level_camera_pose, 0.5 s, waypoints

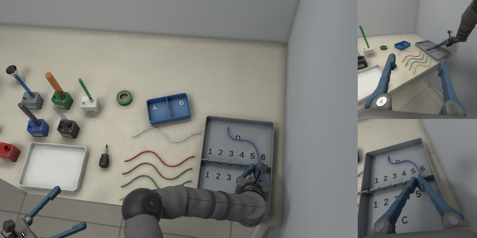R 161 1265 430, 19 68 71, 97 0 -26, 2. L -408 1096 268, 74 23 64, 65 1 -76, 124. Camera 1315, -7 89 45, 100 8 0
R540816358519568571597500474002 L398774317574523564565501424124

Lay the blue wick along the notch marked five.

R535819347518569570597500475000
